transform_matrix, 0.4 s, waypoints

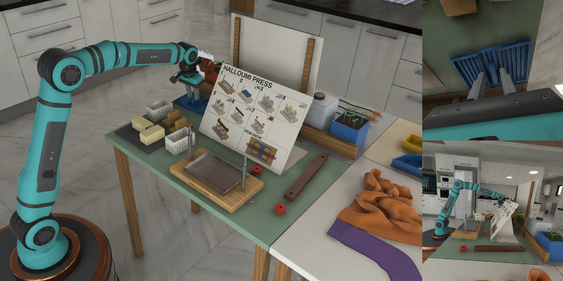R 828 294 55, 17 7 -98, -43 90 0, 32. Camera 242 -1135 913, 35 73 -59, 90 -43 0
matrix: -0.888 -0.429 0.165 0.828 -0.422 0.903 0.075 0.294 -0.182 -0.003 -0.983 0.055; gripper: 0.032

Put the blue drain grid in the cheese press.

matrix: -0.881 -0.434 0.186 0.832 -0.425 0.901 0.087 0.296 -0.205 -0.002 -0.979 0.031
